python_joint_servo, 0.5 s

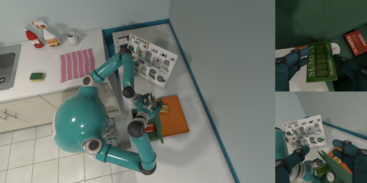R joints 118 56 -6 108 90 -97 129, 477 -79 389, 51 73 -46, 73 -65 -22, 48, tips 0 -33 146, 12 32 146, -12 32 147. L joints 141 52 -75 121 -90 86 -17, 454 -8 111, 43 -13 -90, -46 -88 -9, 49, tips 0 33 145, 12 -32 147, -12 -35 147. Torso joints 322. Base. Camera 361 -421 1164, 5 46 -89, 98 -19 -4
right.servo_j([2.055, 0.979, -0.112, 1.877, 1.567, -1.699, 2.252])
right.gripper.move(0.048)
right.move_thumb(0.000, -0.033, 0.146)
right.move_index(0.012, 0.032, 0.146)
right.move_middle(-0.012, 0.032, 0.147)
left.servo_j([2.457, 0.910, -1.301, 2.106, -1.568, 1.502, -0.304])
left.gripper.move(0.049)
left.move_thumb(0.000, 0.033, 0.145)
left.move_index(0.012, -0.032, 0.147)
left.move_middle(-0.012, -0.035, 0.147)
torso.move(0.322)
base.move(0.000, 0.000, 0.000)

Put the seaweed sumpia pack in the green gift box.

right.gripper.move(0.049)
right.move_thumb(0.000, -0.034, 0.146)
right.move_index(0.012, 0.032, 0.147)
right.move_middle(-0.012, 0.033, 0.146)
left.servo_j([2.608, 0.443, -1.432, 1.838, -1.751, 1.620, 0.149])
left.gripper.move(0.034)
left.move_thumb(0.000, 0.028, 0.144)
left.move_index(0.012, -0.028, 0.146)
left.move_middle(-0.012, -0.029, 0.146)
